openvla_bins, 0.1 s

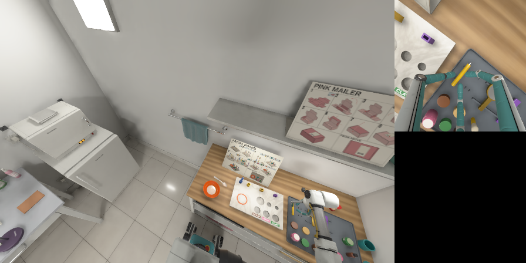R 730 556 974, 0 60 80, 95 25 -19, 29, tips 0 -21 199, 18 11 199, -18 11 200. Base. Camera 1163, -1 -67 -74

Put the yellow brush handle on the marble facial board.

129 130 130 126 130 130 43 128 128 128 128 128 128 128 128 128 128 128 128
